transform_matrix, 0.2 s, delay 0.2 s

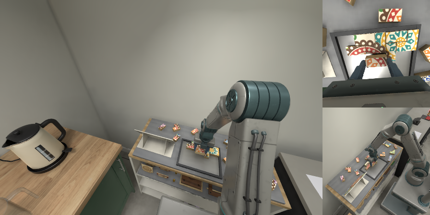R 477 49 878, 0 0 -100, -3 -100 0, 58. Base. Camera 6 174 1555, 75 22 -62, 28 -96 0
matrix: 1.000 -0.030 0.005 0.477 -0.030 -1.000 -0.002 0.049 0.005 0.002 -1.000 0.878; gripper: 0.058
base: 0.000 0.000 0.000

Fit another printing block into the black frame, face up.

matrix: 1.000 -0.029 0.005 0.479 -0.029 -1.000 -0.002 0.047 0.006 0.002 -1.000 0.862; gripper: 0.048
